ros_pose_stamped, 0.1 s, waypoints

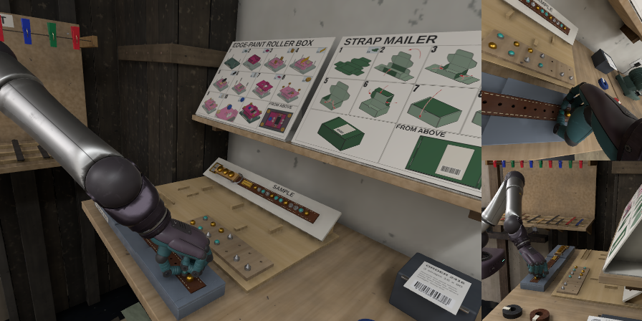R 461 -239 26, 0 0 -100, 90 -43 0, 4, tips 18 33 105, 18 59 107, 6 45 63, -10 43 56, -22 42 51. Base. Camera 207 -605 402, 69 66 -30, 71 -70 8
pose: {position: {x: 0.4615, y: -0.2393, z: 0.0259}, orientation: {x: -0.845, y: -0.535, z: -0.001, w: 0.000}}
gripper: {position: 0.0041}
thumb: {thumb_x: 0.0178, thumb_y: 0.0329, thumb_z: 0.1052}
index: {index_x: 0.0184, index_y: 0.0593, index_z: 0.1071}
middle: {middle_x: 0.0063, middle_y: 0.0447, middle_z: 0.0632}
ring: {ring_x: -0.0102, ring_y: 0.0427, ring_z: 0.0560}
little: {little_x: -0.0221, little_y: 0.0416, little_z: 0.0511}
base: {forward: 0.0000, left: 0.0000, turn_left: 0.000}

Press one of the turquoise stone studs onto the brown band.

pose: {position: {x: 0.4763, y: -0.2459, z: 0.0406}, orientation: {x: -0.845, y: -0.535, z: -0.001, w: 0.000}}
gripper: {position: 0.0105}
thumb: {thumb_x: 0.0179, thumb_y: 0.0288, thumb_z: 0.1055}
index: {index_x: 0.0173, index_y: 0.0633, index_z: 0.1073}
middle: {middle_x: 0.0063, middle_y: 0.0437, middle_z: 0.0682}
ring: {ring_x: -0.0102, ring_y: 0.0407, ring_z: 0.0590}
little: {little_x: -0.0221, little_y: 0.0416, little_z: 0.0541}
base: {forward: 0.0008, left: 0.0000, turn_left: 0.000}
